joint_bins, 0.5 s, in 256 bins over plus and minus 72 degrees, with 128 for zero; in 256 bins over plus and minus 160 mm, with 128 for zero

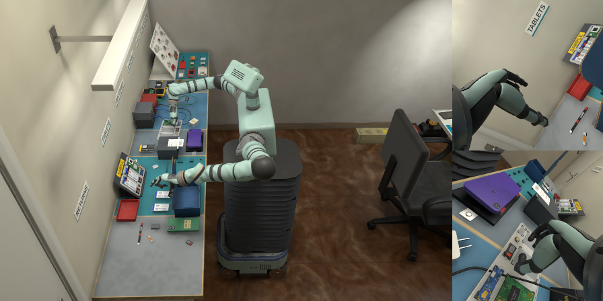R joints 37 68 -31 85 133 -88 -46, 470 -347 48, -1 -2 -100, 13 99 -2, 19, tips 14 17 91, 14 61 92, 6 37 62. L joints 48 126 -55 136 22 -24 96, 450 388 263, 50 10 -86, -85 24 -47, 52, tips 13 5 105, 13 -83 105, 5 -36 63. Torso joints 244. Base. Camera 186 1482 1450, -1 -75 -66, -100 1 0

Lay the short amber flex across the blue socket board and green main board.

108 146 144 158 108 167 137 62 128 128 128 128 128 128 128 128 128 96 89 172 98 224 102 15 59 128 115 121 128 141 120 128 129 127 128 128 128 128
